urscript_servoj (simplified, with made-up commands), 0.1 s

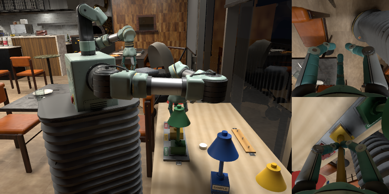R joints 87 37 -88 124 -128 111 64, 398 -134 123, 0 1 -100, -97 22 0, 7, tips 0 -10 145, 11 1 145, -9 10 146. L joints 127 73 -103 120 -117 132 -91, 354 379 288, 0 0 -100, -2 -100 0, 29, tips 0 23 146, 20 -11 146, -19 -11 146. Torso joints 326. Base. Camera -129 -935 559, 39 86 -32, 91 -42 -3
right: servoj([1.5190, 0.6471, -1.5396, 2.1654, -2.2370, 1.9329, 1.1156])
right: rq_move(242)
right: set_thumb([0.000, -0.010, 0.145])
right: set_index([0.011, 0.001, 0.145])
right: set_middle([-0.009, 0.010, 0.146])
left: servoj([2.2199, 1.2771, -1.7913, 2.0910, -2.0477, 2.2976, -1.5925])
left: rq_move(203)
left: set_thumb([0.000, 0.023, 0.146])
left: set_index([0.020, -0.011, 0.146])
left: set_middle([-0.019, -0.011, 0.146])
set_torso([0.326])
set_base([0.000, 0.000, 0.0000])

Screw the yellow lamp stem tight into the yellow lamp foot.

right: servoj([1.5117, 0.6431, -1.5408, 2.1630, -2.2479, 1.9437, 1.1596])
right: rq_move(234)
right: set_thumb([0.001, 0.006, 0.135])
right: set_index([-0.017, -0.001, 0.128])
right: set_middle([0.012, -0.015, 0.125])
left: servoj([2.2197, 1.2765, -1.7914, 2.0901, -2.0477, 2.2975, -1.5926])
set_base([0.000, 0.000, -0.0002])
